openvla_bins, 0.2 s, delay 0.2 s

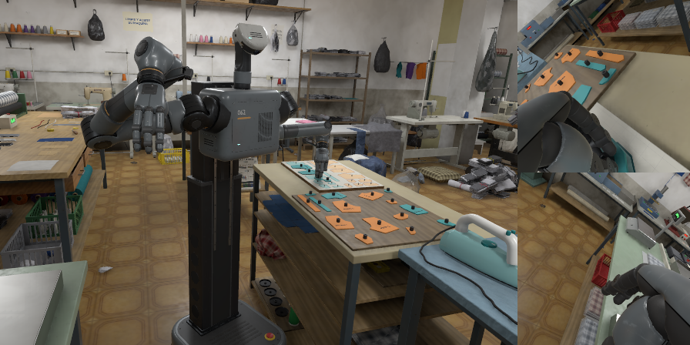R -238 -73 885, -4 96 28, 13 28 -95, 96, tips 17 -13 122, 29 106 123, 6 107 125, -18 107 121. L 301 11 1915, -4 96 27, 3 -26 96, 4, tips 16 -36 124, 24 -55 124, 6 -58 125, -14 -42 56. Base. Camera 583, 4 -96 -28

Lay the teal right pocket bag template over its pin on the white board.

128 128 128 128 128 128 255 128 128 128 128 128 128 128 128 128 128 128 128 128 130 127 128 123 126 1 128 128 128 128 128 128 128 128 128 128 128 128 128 128 128
